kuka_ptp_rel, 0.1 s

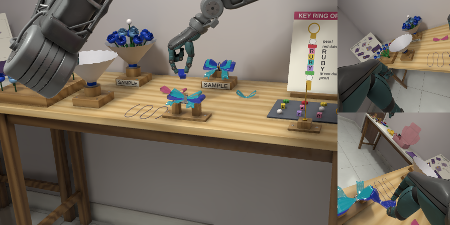R joints 12 66 -47 114 54 -34 -4, 417 -245 937, 2 0 -100, 70 71 1, 7, tips 15 31 125, 15 62 125, 6 44 67, -10 41 59. L joints 9 41 -28 130 31 -76 22, 440 159 1064, 0 0 -100, -91 42 0, 96, tips 15 12 123, 21 -106 124, 4 -106 125, -13 -107 122. Torso joints 529. Base. Camera -611 885 1348, 65 -67 -34, -73 -68 -6

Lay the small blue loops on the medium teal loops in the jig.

R: PTP_REL {A1 2.34, A2 -0.60, A3 -1.68, A4 -1.38, A5 7.56, A6 -1.80, A7 -11.43}
R: GRIP(0.0)
